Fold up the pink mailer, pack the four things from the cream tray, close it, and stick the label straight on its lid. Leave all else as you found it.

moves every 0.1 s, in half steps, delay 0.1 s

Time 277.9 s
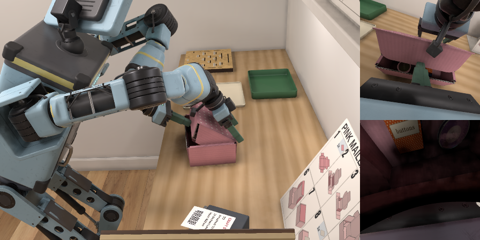C529 R539677533554584502496500600099e473602471 L498670540583555504505500400000e480594595

R499500502502498475500 L503506499
R500502500500500474500 L500504500
R500502500500500474500 L500504500
R500504500500498474500 L496502499
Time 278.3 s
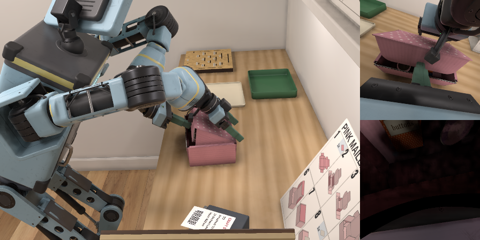C529 R539676533567574502496500600099e473601470 L497671540584555504505500400000e480596595

R497506501502498479500 L475488498
R498504499502500482500 L454476496e490484482
R500502500502500479500 L436480499501500510500e490480486
R500498500502500472500 L425488501500500522500
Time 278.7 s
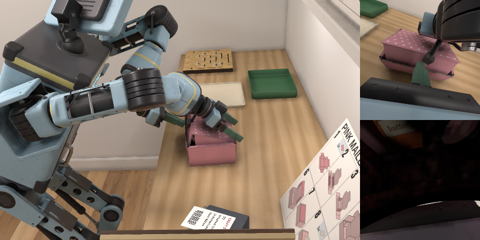C529 R539676534576565503496500600099e473603469 L488668539582557504505500400000e479593592

R500498500501500469500e504518501 L430494504498500528500
R500498500501500469500 L442496507497498529500
R500498500501498469500 L458496508498498528500
R500498500503498471500e506522506 L471498507499500523500
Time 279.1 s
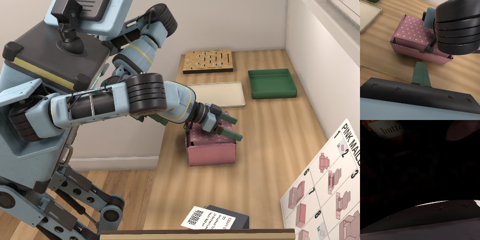C529 R539675534588547504496500600099e474607469 L476667541569572504506500400000e479593596

R498498499502500475500 L482498505500500519500
R500500500500500481500 L492498504499500512500
R499502502501500488500 L498500503500500507500
hold
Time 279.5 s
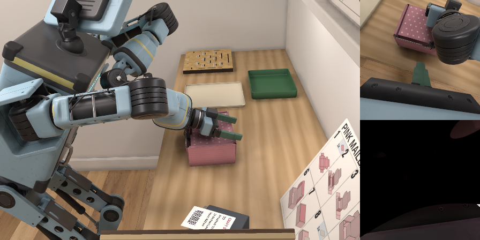C529 R539674533593536504496500600099e475609470 L473666542562579503505500400000e480594600

L501500498500500500500
hold
R500504500501500503500
R498490499499500523500
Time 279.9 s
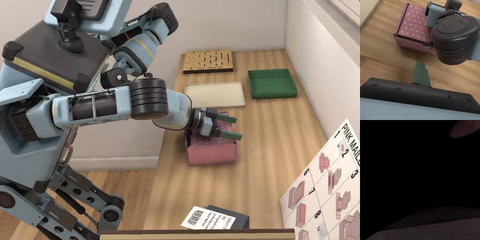C529 R539674533593536504496500600099e475609470 L473666542562579503505500400000e480594600

R492472497497500544500e482434483
R479450491495498554500e475428472
R463444480492496555493e474452449 L499500502
R458446451484486539500e469464431
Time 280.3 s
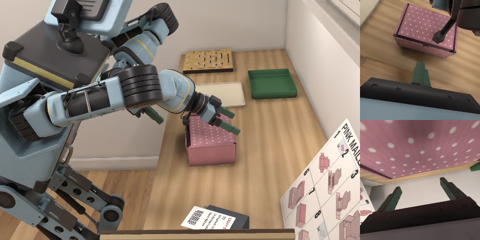C529 R534666531574568503495502600094e470597463 L473666542562579503505500400000e480594600

R462456420474476521491e456454421
R468466400470472506500e450460416
R473472396469470496493e447484405 L499498504
R476476395468470491500e447514398 L508480527
